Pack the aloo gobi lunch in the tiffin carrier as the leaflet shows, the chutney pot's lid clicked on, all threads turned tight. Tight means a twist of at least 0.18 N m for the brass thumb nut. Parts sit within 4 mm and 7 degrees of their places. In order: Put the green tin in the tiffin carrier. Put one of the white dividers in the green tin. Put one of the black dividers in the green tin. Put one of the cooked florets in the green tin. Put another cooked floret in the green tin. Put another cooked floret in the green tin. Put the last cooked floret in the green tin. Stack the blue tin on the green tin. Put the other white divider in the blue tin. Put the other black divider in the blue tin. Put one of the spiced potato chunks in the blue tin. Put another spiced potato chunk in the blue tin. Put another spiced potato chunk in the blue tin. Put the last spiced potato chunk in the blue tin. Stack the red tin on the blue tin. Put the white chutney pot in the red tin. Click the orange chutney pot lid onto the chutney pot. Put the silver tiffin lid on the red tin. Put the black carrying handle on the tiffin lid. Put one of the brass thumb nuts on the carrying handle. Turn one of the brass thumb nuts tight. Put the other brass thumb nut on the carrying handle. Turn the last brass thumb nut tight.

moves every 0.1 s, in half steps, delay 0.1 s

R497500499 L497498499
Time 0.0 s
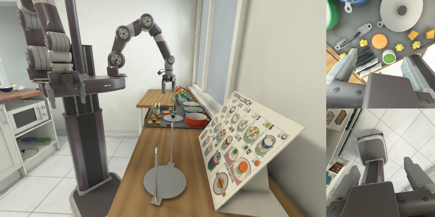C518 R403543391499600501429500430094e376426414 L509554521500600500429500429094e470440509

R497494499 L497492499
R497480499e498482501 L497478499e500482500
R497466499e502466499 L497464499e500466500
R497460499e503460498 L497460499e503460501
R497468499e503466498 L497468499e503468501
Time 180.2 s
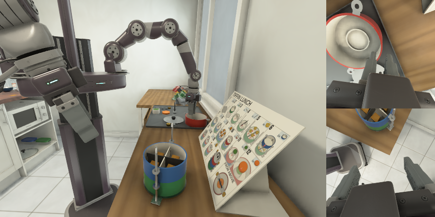C518 R457536323530593520554501416094e401442354 L543576462500600500439500421020e506459459

hold
hold
L497498499
L496498498
hold
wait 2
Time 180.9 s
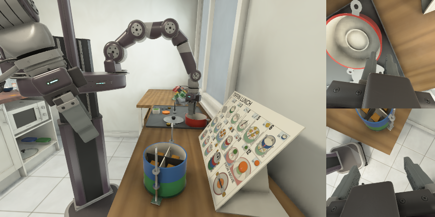C518 R457536323530593520554501416094e402442354 L543576461500600500438500421020e506459459

L498520501
L498540501
L497544499
L497540499
L496530501
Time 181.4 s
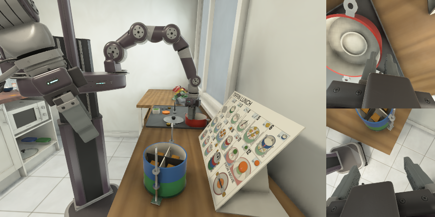C518 R457536323530593520554501416094e402442354 L543584461500600500438500421020e508465459

L496518501
L496508501
hold
L498498501
L498496501500500500480
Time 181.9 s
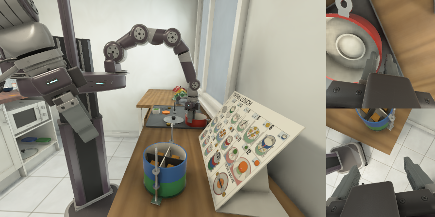C518 R457536323530593520554501416094e401442354 L543588461500600500438500421020e509469459

hold
hold
L497498499
L497492499
L494464492499502498500
L489434483499504498500
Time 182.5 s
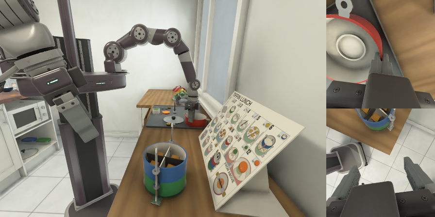C518 R457536323530593520554501416094e401442354 L543588461500600500438500421004e509469459

L476420461500512500500
L461422439501520502500
L454434425500522500500
L451446417500524500500
L449450414500528500500
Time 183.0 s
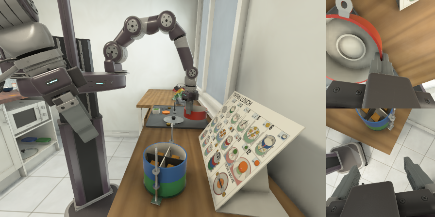C518 R457536323530593520554501416094e401442354 L536570449501600500429501430004e501451451

L448450412498528501500
L448450412499526503500
L447450415499526503500
L447450415498526501500
L448450412500526500500
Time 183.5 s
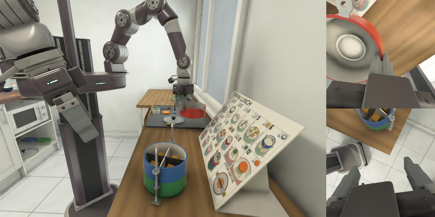C518 R457536323530593520554501416094e402442354 L523557425500600500414500450004e489439436

L448450412500528500500
L448450412498528501500
L448450412498526501500
L449450414498526501500
L449450414497526499500
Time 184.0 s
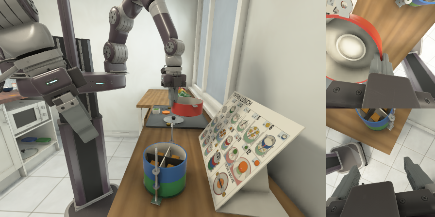C518 R457536323530593520554501416094e402442354 L509544401500600501404500473004e475430426

L449452414499526498500
L448454409500528500500
L449460407498528501500
L451470403498528501500
L455484405498528501500
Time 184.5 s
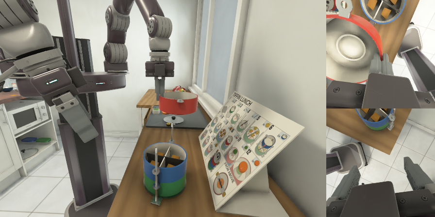C518 R457536323530593520554501416094e402442354 L496532377500600500400500498004e464427418

L460516409497526499500
L466548422497522499500
L478574450499516498500
L489586476
L496572493497502499500
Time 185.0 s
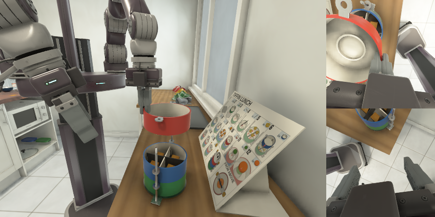C518 R457536323530593520554501416094e401442354 L486540355500600501402500520004e461438403

L497548499
L498524504
hold
hold
hold
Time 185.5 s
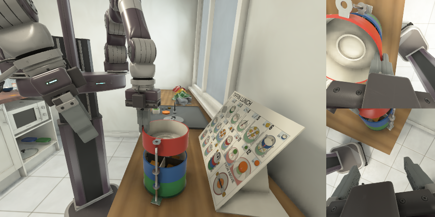C518 R457536323530593520554501416094e401442354 L486552354500600500402500521004e463445398

hold
hold
hold
L501498502
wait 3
L498508504501502497500
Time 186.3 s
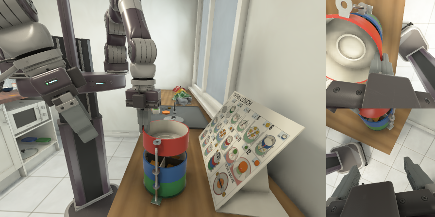C518 R457536323530593520554501416094e401442354 L486553354500600500402500521004e463445398

L498520504501506497500
L499524503
L498522501
L498520501
L499518503
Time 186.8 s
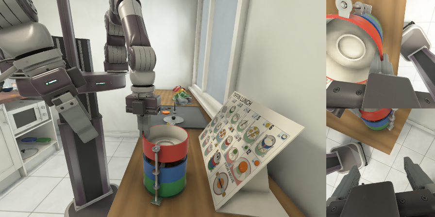C518 R457536323530593520554501416094e401442354 L486558354501600500403500523004e464449397

L499510503
hold
hold
L498504504
L498508504
